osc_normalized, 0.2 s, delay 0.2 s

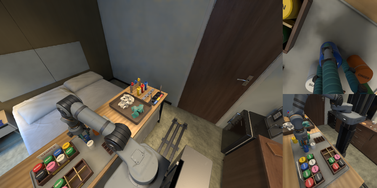R 619 95 74, 0 0 -100, 95 -32 0, 50. Base. Camera -8 102 910, 46 -61 -65, -79 -61 0

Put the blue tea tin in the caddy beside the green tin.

[-0.002, -0.001, 0.018, 0.000, 0.000, 0.000, 0.37, 0.000, 0.000, 0.000]
